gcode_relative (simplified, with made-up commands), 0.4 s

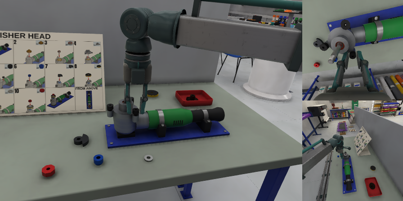R 739 -523 120, 0 0 -100, -99 14 0, 23. Base. Camera 846 -5 403, -25 -86 -44, -97 25 7

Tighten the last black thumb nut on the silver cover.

G91 G1 X-0.1 Y0.0 Z4.9 A0.0 B0.0 C18.1 S23.1
